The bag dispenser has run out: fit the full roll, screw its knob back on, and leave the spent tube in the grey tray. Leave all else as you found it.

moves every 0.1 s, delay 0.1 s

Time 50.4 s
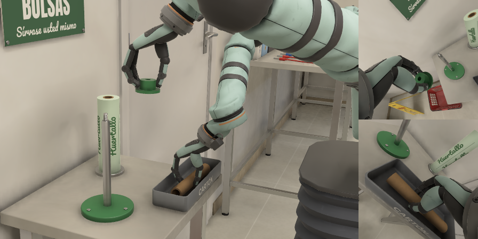C516 R508620523503600494408505539025t513518605i518555605m504556605e551532573 L487547475500600499600500495026t513481604i518443605m504442605e519502400

R501498500t500499500i500502500m500503500
Rt500498500i500503500m500503500
hold
Rt500499500i500502500m500502500
R501489501t500495500i500507500m500507500
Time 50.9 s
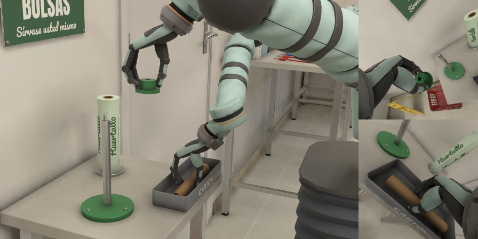C516 R508619522503600494408505539030t513517605i518559605m504560605e551532573 L487547475500600499600500495026t513481604i518443605m504442605e519502400

R501476501t500490500i500512500m500512500
R498465505497500501500t500485500i500516500m499516500
R493458510493501503500t500485500i500516500m499516500
R489464517489502505500
R485477522486502507500 Lt502494499
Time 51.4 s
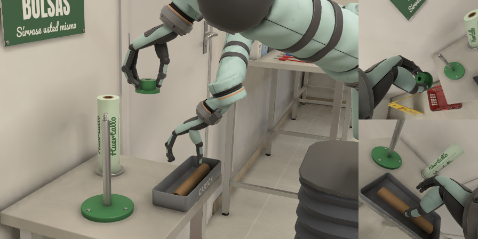C516 R504601527496598482408504540069t512498605i518580605m503581606e555521583 L487547475500600499600500495026t513481604i518443605m504442605e519502400

R482485524484501508500
R481487524483502509500t500499500
R482487523483502509500
R483488522484502509500
R484490522484502509500
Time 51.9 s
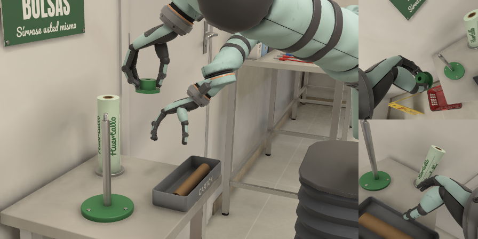C516 R494595538481588457409501542072t512497605i518581605m503581605e568528601 L487547476500600499600500495026t514481605i518443605m504442605e519502400

R484492521484502509500
R484493521484502509500
R485494520483502509500
R485495519483502508500 Lt499494499
R485496518484502508500e516534505
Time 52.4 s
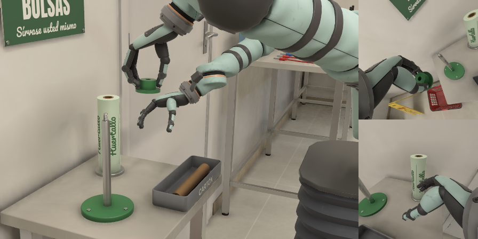C516 R485591549467567434411500545072t512497605i518581605m503581605e578540609 L487547476500600499600500495026t514481605i518443605m504442605e519502400

R485496518484502509500e515539501
R486497519484503509500e513536497
R486497518484503509500e509532493
R486498517483502509500e504528490
R486499516483502509500
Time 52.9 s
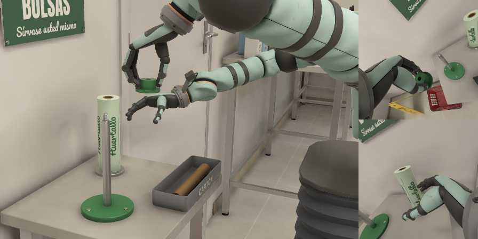C516 R477590559455538419412499548072t512497605i518581605m503582605e584557607 L487547476500600499600500495026t513481604i518443605m504442605e519502400

R485499517484503509500
R485499516484503509500
R486499515484502509500
R488498513487502507500
R491498510490502505500
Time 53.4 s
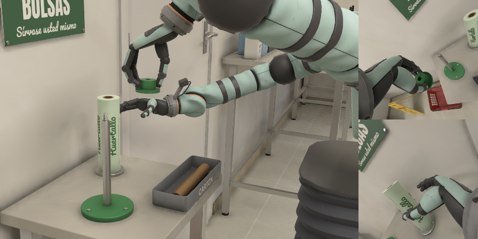C516 R468589568448504415415500552072t512497605i518581605m503582605e579563600 L487547476500600499600500495026t513481604i518443605m504442605e519502400

R496498505494501504500
hold
hold
Lt502494499
R501498499
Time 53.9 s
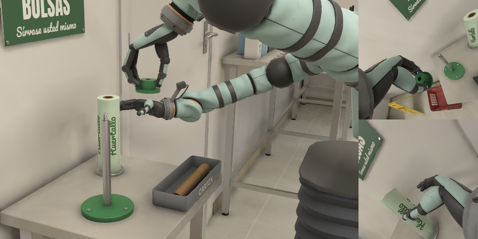C516 R467589569447500415415499553072t512497605i518581605m503582605e578565598 L487547476500600499600500495026t513481604i518443605m504442605e519502400

R496498491
R490498481
R486498474
R484498471t500501500i500499500m500499500
R486498473t500504500i500495500m500495500
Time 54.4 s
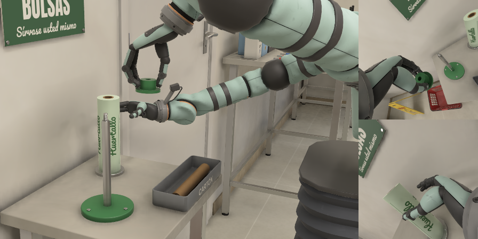C516 R460589559448500415415500552071t512497605i518581605m503581605e571566591 L487547476500600499600500495026t514481605i518443605m504442605e519502400

R490498478t500504500
R495498487t500504500i500496500m500495500
Rt500504500i500495500m500495500 Lt500494499i499504499m500501500
Rt500504500m500495500
Rt500504500i500495500m500495500
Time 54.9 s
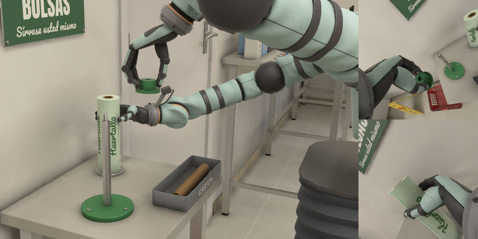C516 R457589553448500415415499552057t513503605i518573605m503573605e568566586 L487547475500600499600500495026t513481605i518443605m504442605e519502400

Rt500504500i500495500m500495500
Rt500499500i500499500m500498500
Rt500505500i500497500
Rt500514499i500492499m500496499
Rt501521498i499488499m500494499
Lt499493499m500502500
Rt501521498i499486499m500491499 Lt499492498i500506498m500503499
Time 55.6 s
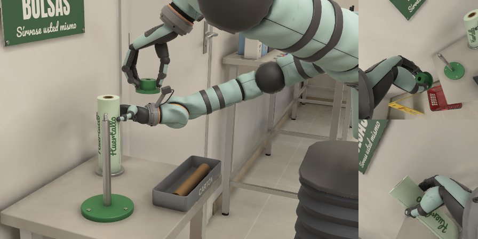C516 R457589553447500415415499553052t513506605i518570605m503571605e568566586 L487547475500600499600500495026t513481605i517443605m504442605e519502400

Rt501520498 Li500506499
Lt501492498
R502498500
Lt501493499i500505499
hold
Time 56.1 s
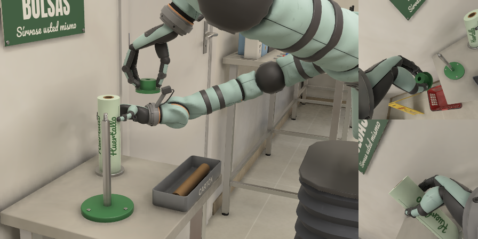C516 R457588553447500415415499553051t513506605i517570605m503570606e568566586 L487547475500600499600500495025t512481604i518443606m503442605e519502400

R502495500
R502489500
R502481500499500500500
R502472500
R503462500
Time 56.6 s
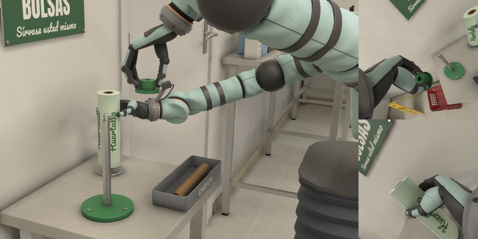C516 R457582553447500415415500553051t511506604i517570605m503570606e569564589 L487547476500600499600500495026t512481604i518443606m503442605e519502400

R503453500
R502448500
R502445499
R502444497
R503444494500499500500
